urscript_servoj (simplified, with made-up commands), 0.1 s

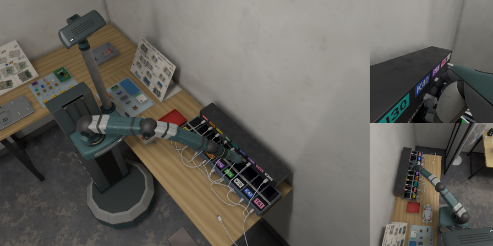R joints -43 77 43 7 46, 659 598 121, 0 59 -81, 99 13 9, 5, tips 18 33 107, 18 59 108, 7 45 63. Torso joints 711. Base. Camera 1127 -161 1703, -45 35 -82, 64 77 -3
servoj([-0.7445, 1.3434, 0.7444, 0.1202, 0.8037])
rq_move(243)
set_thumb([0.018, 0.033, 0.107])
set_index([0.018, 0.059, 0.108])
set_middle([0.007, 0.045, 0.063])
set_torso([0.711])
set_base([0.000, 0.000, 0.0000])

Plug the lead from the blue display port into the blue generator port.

servoj([-0.7489, 1.3779, 0.6407, 0.2645, 0.9056])
rq_move(255)
set_thumb([0.021, 0.052, 0.095])
set_index([0.023, 0.041, 0.096])
set_middle([0.007, 0.046, 0.063])
set_base([0.000, 0.000, 0.0001])
